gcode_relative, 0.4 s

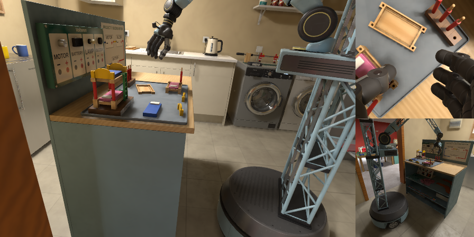R 837 35 1018, 15 33 -93, 94 -35 3, 58, tips 0 -42 176, 30 40 178, 0 40 178, -30 40 178. Base. Camera 184 1088 1139, 38 -83 -40, -89 -44 8

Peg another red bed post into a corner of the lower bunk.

G91 G1 X90.2 Y46.4 Z-11.5 A0.3 B1.2 C0.2 S59.0
